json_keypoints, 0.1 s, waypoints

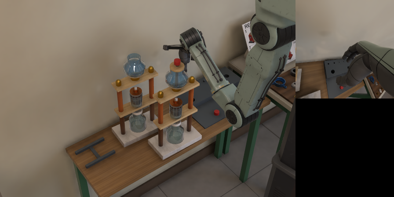R 546 -160 316, 0 0 -100, 62 -78 0, 66, tips 19 14 148, 31 98 150, 8 99 150, -14 48 79. Base. Camera -410 994 1509, 53 -51 -68, -71 -71 -2
{"arm": {"points": [545.8, -160.3, 435.8, 519.5, -126.3, 315.9, 572.7, -193.4, 315.8], "thumb": [19.4, 13.7, 148.4], "index": [31.1, 98.2, 150.0], "middle": [7.9, 98.5, 149.8], "ring": [-13.6, 48.5, 79.4]}, "base": [0.0, 0.0, 0.000]}

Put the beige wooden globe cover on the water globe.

{"arm": {"points": [524.3, -216.4, 392.0, 503.3, -178.8, 272.1, 545.8, -253.5, 272.0], "thumb": [19.4, 13.7, 148.5], "index": [31.1, 98.1, 150.0], "middle": [7.9, 98.4, 149.8], "ring": [-13.6, 48.5, 79.5]}}
